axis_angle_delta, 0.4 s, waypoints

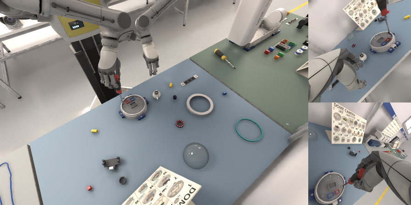R 519 -37 214, 0 -1 -100, 65 -76 1, 26, tips 15 28 134, 25 69 135, 7 70 135, -11 65 132. L 432 192 94, 0 0 -100, -98 20 0, 42, tips 14 -22 134, 26 -80 135, 7 -80 135, -11 -44 71. Base. Camera 1014 -154 705, -50 31 -81, 57 82 -4

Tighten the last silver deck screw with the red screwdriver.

right position: -0.2 0.0 0.1; rotation: 0.00 -0.01 1.00 52.2; gripper: 1.1; thumb: -0.5 1.9 -0.5; index: -0.2 -1.1 -0.3; middle: 0.1 -0.5 -0.1
left position: 0.0 0.0 0.0; rotation: 0.97 -0.07 0.22 0.1; gripper: 4.2; thumb: 0.0 0.0 0.0; index: 0.0 0.0 0.0; middle: 0.0 0.0 0.0; ring: 0.0 0.0 0.0
base: 0.0 0.0 0.0
